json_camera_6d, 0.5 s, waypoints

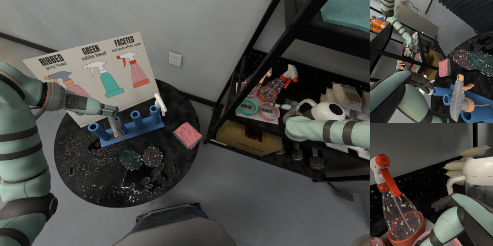R 450 -97 638, -29 -51 81, 96 -18 23, 81, tips 13 -10 103, 18 88 105, 4 89 106. L -256 -30 420, -10 12 99, -99 -4 -9, 54, tips 13 -6 104, 17 -73 105, 3 -73 105. Base. Head -12 34. Camera 635, 10 -43 -90
{"right": {"position": [0.450, -0.097, 0.638], "rotation": [-0.025, -0.839, -0.544, 0.956, -0.178, 0.231], "gripper": 0.081, "thumb": [0.013, -0.010, 0.103], "index": [0.018, 0.088, 0.105], "middle": [0.004, 0.089, 0.106]}, "left": {"position": [-0.256, -0.030, 0.420], "rotation": [-0.024, 0.993, -0.119, -0.995, -0.035, -0.094], "gripper": 0.054, "thumb": [0.013, -0.006, 0.104], "index": [0.017, -0.073, 0.105], "middle": [0.003, -0.073, 0.105]}, "base": [0.000, 0.000, 0.000], "head": [-0.202, 0.600]}

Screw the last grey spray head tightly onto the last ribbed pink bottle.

{"right": {"position": [0.411, 0.007, 0.573], "rotation": [-0.016, -0.838, -0.546, 0.961, -0.164, 0.224], "gripper": 0.081, "thumb": [0.013, -0.010, 0.104], "index": [0.018, 0.088, 0.104], "middle": [0.003, 0.090, 0.105]}, "left": {"position": [-0.256, -0.031, 0.420], "rotation": [-0.024, 0.993, -0.119, -0.995, -0.035, -0.094], "gripper": 0.055, "thumb": [0.013, -0.006, 0.104], "index": [0.017, -0.073, 0.105], "middle": [0.003, -0.073, 0.105]}, "base": [0.000, 0.000, 0.000], "head": [-0.202, 0.600]}
